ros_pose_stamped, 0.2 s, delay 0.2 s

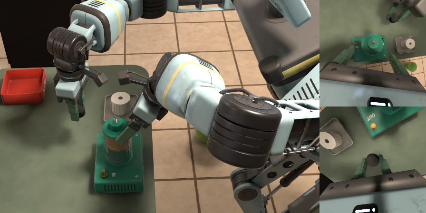R 619 -34 911, 0 0 -100, 32 95 0, 35. L 489 86 967, 49 -21 -85, -38 -92 1, 100. Base. Camera 505 934 1786, -8 -74 -67, -99 11 0
right_pose: {position: {x: 0.6191, y: -0.0345, z: 0.9106}, orientation: {x: -0.160, y: -0.987, z: 0.001, w: 0.000}}
right_gripper: {position: 0.0350}
left_pose: {position: {x: 0.4894, y: 0.0857, z: 0.9668}, orientation: {x: 0.943, y: -0.186, z: 0.271, w: 0.056}}
left_gripper: {position: 0.1000}
base: {forward: 0.0000, left: 0.0000, turn_left: 0.000}

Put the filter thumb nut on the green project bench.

right_pose: {position: {x: 0.6437, y: -0.0626, z: 0.8637}, orientation: {x: -0.275, y: -0.961, z: 0.000, w: 0.000}}
right_gripper: {position: 0.0271}
left_pose: {position: {x: 0.4890, y: 0.0863, z: 0.9663}, orientation: {x: 0.943, y: -0.185, z: 0.272, w: 0.058}}
